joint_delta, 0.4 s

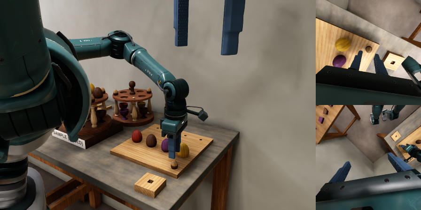R joints 6 134 27 111 -37 98 -146, 298 -291 456, 0 0 -100, 0 100 0, 110. L joints 94 15 -113 93 -87 68 27, 436 24 76, 0 1 -100, -77 -64 0, 35. Torso joints 457. Base. Camera 67 -613 492, 41 85 -33, 90 -44 -1

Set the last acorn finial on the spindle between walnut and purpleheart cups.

L493498496497493493501500 B500500500
